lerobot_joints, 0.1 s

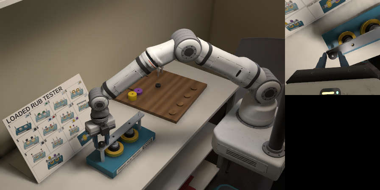R joints -47 53 74 0 53 68, 510 484 144, 1 0 -100, -36 -93 0, 38. Torso joints 537. Base. Camera -287 1307 1203, 47 -66 -58, -81 -59 1
{"j1.pos": -47.2, "j2.pos": 52.6, "j3.pos": 74.4, "j4.pos": -0.5, "j5.pos": 52.8, "j6.pos": 68.4, "grip.pos": 34, "t1.pos": 536.5, "forward.pos": 0.0, "left.pos": 0.0, "turn_left.pos": 0.0}

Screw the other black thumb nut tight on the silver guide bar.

{"j1.pos": -46.8, "j2.pos": 50.3, "j3.pos": 75.1, "j4.pos": -0.5, "j5.pos": 54.3, "j6.pos": 67.0, "grip.pos": 34, "t1.pos": 536.6, "forward.pos": 0.2, "left.pos": 0.0, "turn_left.pos": 0.0}
